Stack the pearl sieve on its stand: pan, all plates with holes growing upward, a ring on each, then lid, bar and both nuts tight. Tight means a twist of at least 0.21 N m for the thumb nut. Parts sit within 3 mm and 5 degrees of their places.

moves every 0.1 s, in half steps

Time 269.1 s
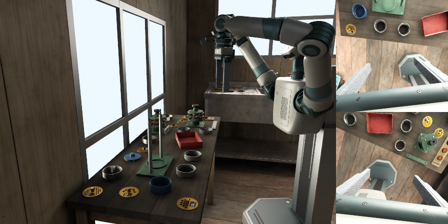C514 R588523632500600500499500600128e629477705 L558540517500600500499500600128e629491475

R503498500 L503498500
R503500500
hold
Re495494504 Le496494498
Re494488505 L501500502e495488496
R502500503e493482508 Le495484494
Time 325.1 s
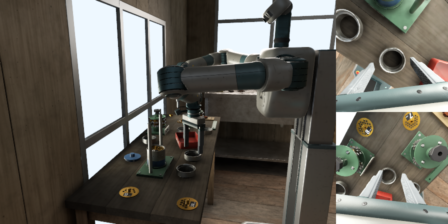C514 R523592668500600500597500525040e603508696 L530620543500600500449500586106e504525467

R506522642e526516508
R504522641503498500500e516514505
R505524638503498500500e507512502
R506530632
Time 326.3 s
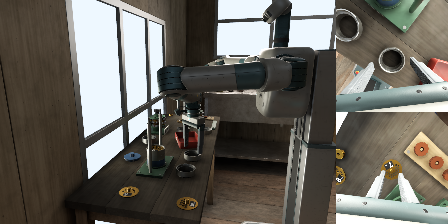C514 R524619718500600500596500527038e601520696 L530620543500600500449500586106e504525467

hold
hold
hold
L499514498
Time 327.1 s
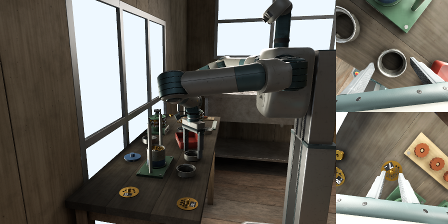C514 R524620719500600500596500527038e601521696 L529627543500600500449500586106e504529467

L500526497
hold
hold
L502500499
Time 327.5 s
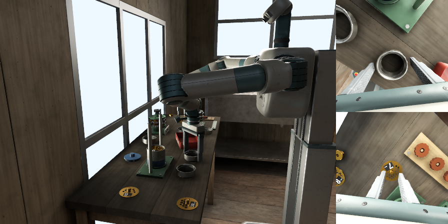C514 R524620719500600500596500527038e601521696 L529629543500600500449500586106e505532467

L502498499500500500460
L502498499500500500460
L502498499500500500460
L502498499500500500490
L502496499500500500490
L500482497500500500490
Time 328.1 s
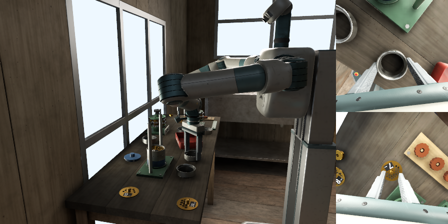C514 R524620719500600500596500527038e601521696 L529629543500600500449500586085e505532467

L498464494
L486438478
L473420460e501434447
Re492504499 L457410438e508426422
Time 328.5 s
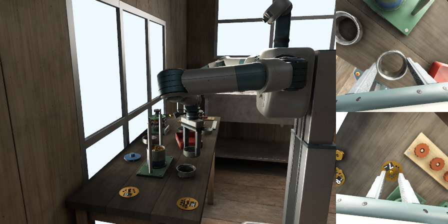C514 R524620719500600500596500527038e601521696 L528623541500600500449500586085e505526463

L447410425e514428405
L438410419e521434397
L432412418e527436401
L423416425e528442417
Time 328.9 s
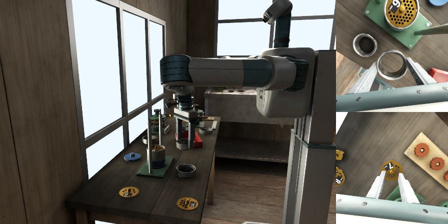C514 R524620719500600500596500527038e601521696 L519608529500600500449500586085e508514447

Re490496497 L413420435e527452428
L400428455e520460453
L391438473e510472480
L390462492e499486508
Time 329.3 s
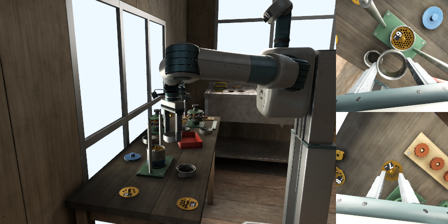C514 R524620719500600500596500527038e601520696 L501594519500600500449500586085e512507437

L399488505e490502527
L421528511e485526533
L443558510e486540528
L466566505e488542524
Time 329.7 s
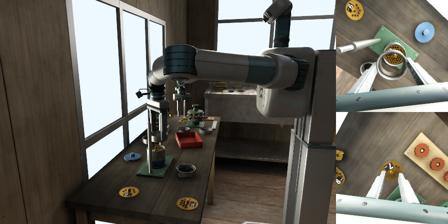C514 R524620719500600500596500527038e601520696 L487597521501600499449501586085e510509441

L484556502
L497534500
hold
hold
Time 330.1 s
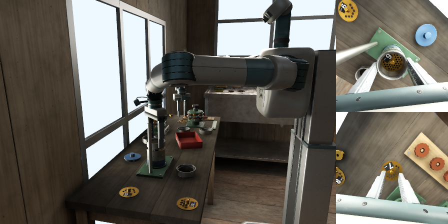C514 R524620719500600500596500527038e601520696 L484604521500600500449500586085e509513443

hold
hold
R500514497 L500500497
R500530497 L500502497
